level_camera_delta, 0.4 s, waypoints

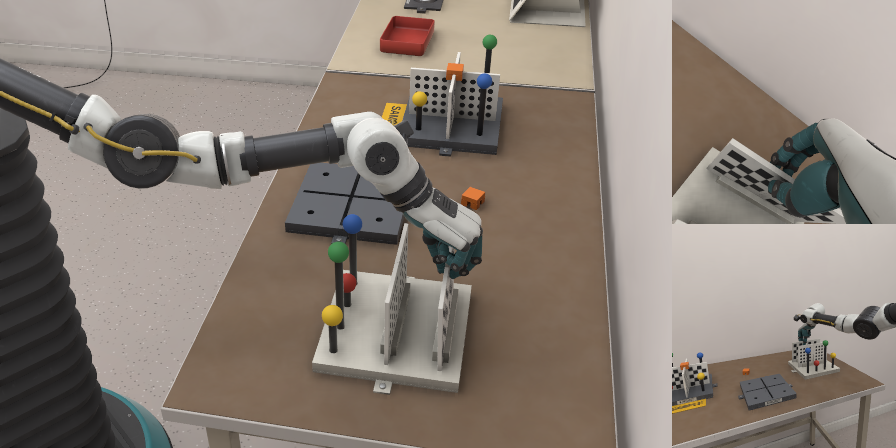R 145 776 921, 0 100 0, 98 0 -21, 0, tips 17 37 124, 28 52 124, 8 52 125, -10 35 62, -21 39 55. Base. Camera 901, -2 60 80, 100 3 0

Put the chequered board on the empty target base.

R497426515500500500500t502533483i492486492m497485491r500501500l501500500 B500500500
